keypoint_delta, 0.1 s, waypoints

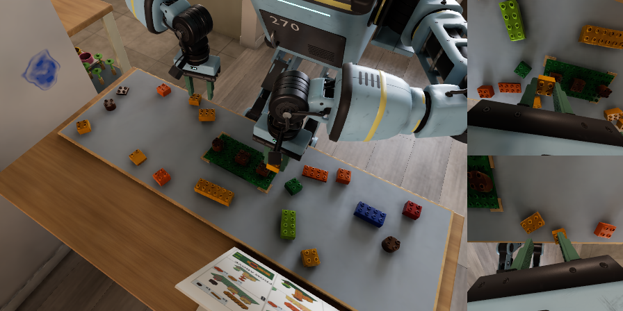R -90 582 621, 0 100 0, -95 0 30, 48. L 104 569 374, 0 100 -1, -86 0 51, 30. Base. Camera 660, 1 82 57, 100 -1 0

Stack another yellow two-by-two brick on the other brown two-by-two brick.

R485508526500499502499499499 L486510522525500487473500517 B500500500
